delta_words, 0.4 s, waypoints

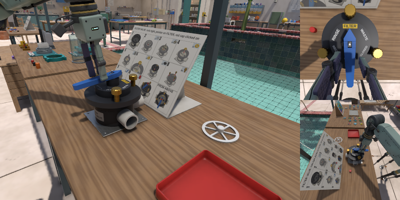R -141 161 492, 11 99 9, 62 0 -79, 41. Camera 331, 1 45 89, 100 -3 0

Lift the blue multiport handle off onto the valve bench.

R down 10 tipaway 0 close 20
